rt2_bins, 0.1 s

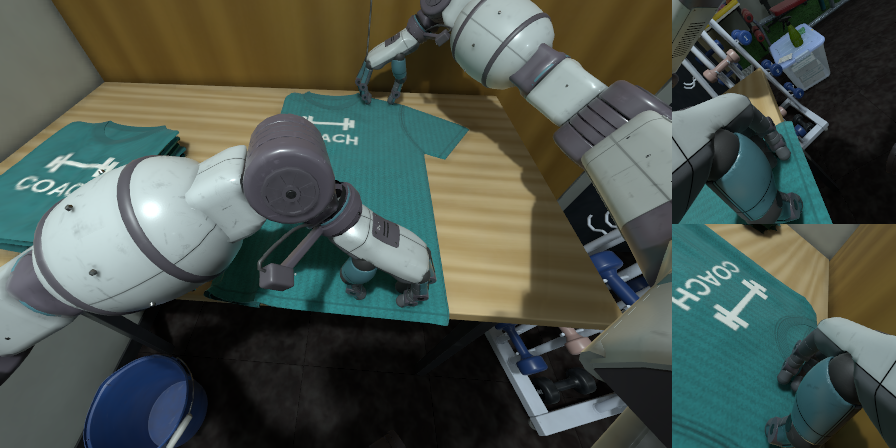R 850 -534 27, 4 -3 -100, 61 79 0, 45, tips 21 25 153, 30 90 154, 6 91 154. L 361 -187 25, 0 -1 -100, 56 83 -1, 45, tips 21 -25 153, 30 -91 155, 6 -91 155. Base. Head -30 52. Camera 243 -38 420, 53 -31 -79, -50 -87 0

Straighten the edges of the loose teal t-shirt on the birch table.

0 129 128 127 128 128 128 157 128 128 128 128 128 128 128 128 128 128 128 127 128 128 128 159 128 128 128 128 128 128 128 128 128 128 128 128 128 128
